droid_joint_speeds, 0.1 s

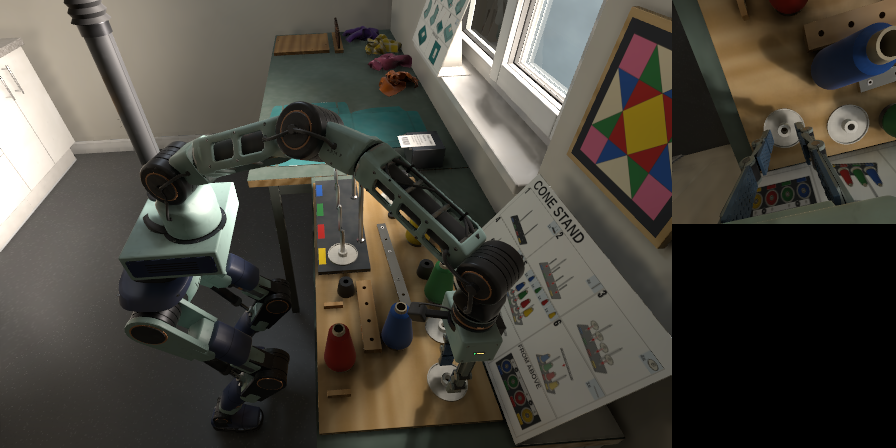R joints 19 62 -37 56 34 72 -51, 561 -382 56, -1 0 -100, 0 100 0, 40. Torso joints 276. Base. Camera 352 -696 727, 2 74 -67, 100 -6 -3

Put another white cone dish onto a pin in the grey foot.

[-0.06, 0.01, 0.01, 0.13, 0.00, -0.19, -0.01, 0.71, 0.000, 0.000, 0.000, 0.00]
